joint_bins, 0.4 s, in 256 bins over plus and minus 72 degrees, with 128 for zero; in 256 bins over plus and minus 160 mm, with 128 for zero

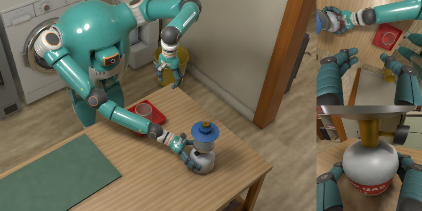R joints 73 -1 -30 32 15 -6 104, 745 131 49, 81 53 -26, 55 -83 2, 100, tips 0 -56 147, 12 61 147, -12 60 148. L joints 126 51 -82 80 -66 98 -97, 509 97 329, 0 0 -100, -91 -42 0, 50, tips 0 34 146, 12 -33 147, -12 -33 147. Torso joints 453. Base. Camera 1521 -653 1469, -57 40 -71, 55 84 3

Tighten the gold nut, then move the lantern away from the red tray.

130 127 127 123 129 132 128 172 128 128 128 128 128 128 128 128 128 128 128 128 128 128 128 128 101 128 128 128 128 128 128 128 128 128 128 128 128 128
